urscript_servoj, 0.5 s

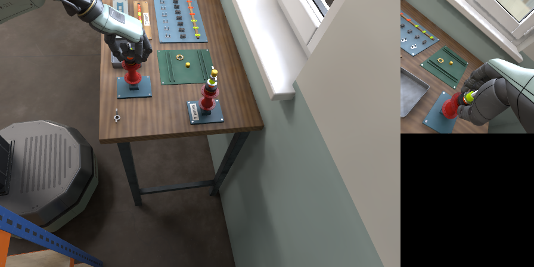R joints 13 -3 119 5 -80 -8, 537 -64 918, 0 0 -100, 100 -7 0, 27, tips 20 35 148, 31 81 151, 8 82 150, -13 48 77. Torso joints 724. Base. Camera 529 -667 1467, 23 48 -85, 96 -24 13
servoj([0.2203, -0.0447, 2.0772, 0.0921, -1.3967, -0.1416])
rq_move(194)
set_thumb([0.020, 0.035, 0.148])
set_index([0.031, 0.081, 0.151])
set_middle([0.008, 0.082, 0.150])
set_ring([-0.013, 0.048, 0.077])
set_torso([0.724])
set_base([0.000, 0.000, 0.0000])

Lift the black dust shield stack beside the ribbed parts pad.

servoj([0.2234, -0.0278, 2.1219, 0.0930, -1.4595, -0.1385])
rq_move(229)
set_thumb([0.021, 0.050, 0.144])
set_index([0.030, 0.070, 0.147])
set_middle([0.008, 0.072, 0.147])
set_ring([-0.013, 0.049, 0.071])
